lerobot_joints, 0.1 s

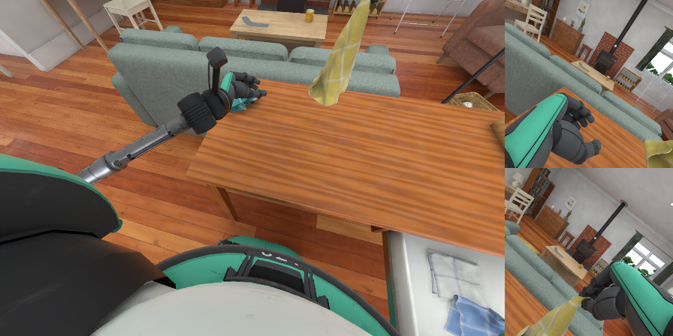R joints 95 47 -67 113 45 -67 54, 589 -83 1162, 48 13 -87, 84 22 49, 0, tips 13 40 125, 24 49 125, 5 51 126, -13 47 121, -28 49 109. L joints 22 50 -33 130 2 -53 127, 536 122 973, 58 -70 -42, -77 -64 1, 30, tips 15 -24 124, 21 -69 126, 4 -69 125, -12 -70 122, -28 -72 109. Torso joints 244. Base. Head 15 54. Camera 122 19 1278, 46 15 -87, 26 -97 -3
{"right_j1.pos": 94.6, "right_j2.pos": 47.1, "right_j3.pos": -66.8, "right_j4.pos": 113.1, "right_j5.pos": 45.2, "right_j6.pos": -66.8, "right_j7.pos": 53.7, "right_grip.pos": 0, "right_thumb_x.pos": 13.2, "right_thumb_y.pos": 40.5, "right_thumb_z.pos": 124.5, "right_index_x.pos": 23.8, "right_index_y.pos": 48.6, "right_index_z.pos": 125.2, "right_middle_x.pos": 4.5, "right_middle_y.pos": 51.0, "right_middle_z.pos": 125.5, "right_ring_x.pos": -12.5, "right_ring_y.pos": 46.6, "right_ring_z.pos": 121.2, "right_little_x.pos": -27.9, "right_little_y.pos": 48.7, "right_little_z.pos": 109.1, "left_j1.pos": 22.1, "left_j2.pos": 50.1, "left_j3.pos": -32.8, "left_j4.pos": 130.0, "left_j5.pos": 1.8, "left_j6.pos": -53.0, "left_j7.pos": 127.3, "left_grip.pos": 31, "left_thumb_x.pos": 15.1, "left_thumb_y.pos": -24.2, "left_thumb_z.pos": 124.3, "left_index_x.pos": 21.1, "left_index_y.pos": -68.8, "left_index_z.pos": 125.8, "left_middle_x.pos": 3.8, "left_middle_y.pos": -69.4, "left_middle_z.pos": 125.3, "left_ring_x.pos": -12.3, "left_ring_y.pos": -69.9, "left_ring_z.pos": 121.6, "left_little_x.pos": -27.9, "left_little_y.pos": -71.8, "left_little_z.pos": 109.2, "t1.pos": 243.8, "forward.pos": 0.0, "left.pos": 0.0, "turn_left.pos": 0.0, "pan.pos": 15.1, "tilt.pos": 54.0}

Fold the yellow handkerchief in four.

{"right_j1.pos": 94.6, "right_j2.pos": 47.1, "right_j3.pos": -66.8, "right_j4.pos": 113.1, "right_j5.pos": 45.2, "right_j6.pos": -66.8, "right_j7.pos": 53.7, "right_grip.pos": 0, "right_thumb_x.pos": 17.3, "right_thumb_y.pos": 58.8, "right_thumb_z.pos": 117.6, "right_index_x.pos": 20.3, "right_index_y.pos": 37.8, "right_index_z.pos": 120.8, "right_middle_x.pos": 4.7, "right_middle_y.pos": 45.8, "right_middle_z.pos": 123.0, "right_ring_x.pos": -12.5, "right_ring_y.pos": 46.5, "right_ring_z.pos": 121.2, "right_little_x.pos": -27.9, "right_little_y.pos": 49.4, "right_little_z.pos": 109.1, "left_j1.pos": 22.1, "left_j2.pos": 50.1, "left_j3.pos": -32.8, "left_j4.pos": 130.0, "left_j5.pos": 1.8, "left_j6.pos": -53.0, "left_j7.pos": 127.3, "left_grip.pos": 31, "left_thumb_x.pos": 15.2, "left_thumb_y.pos": -23.3, "left_thumb_z.pos": 124.1, "left_index_x.pos": 21.1, "left_index_y.pos": -68.9, "left_index_z.pos": 125.8, "left_middle_x.pos": 3.9, "left_middle_y.pos": -69.9, "left_middle_z.pos": 125.3, "left_ring_x.pos": -12.8, "left_ring_y.pos": -69.8, "left_ring_z.pos": 122.0, "left_little_x.pos": -28.1, "left_little_y.pos": -71.1, "left_little_z.pos": 109.4, "t1.pos": 243.8, "forward.pos": 0.2, "left.pos": 0.0, "turn_left.pos": 0.0, "pan.pos": 15.0, "tilt.pos": 54.0}
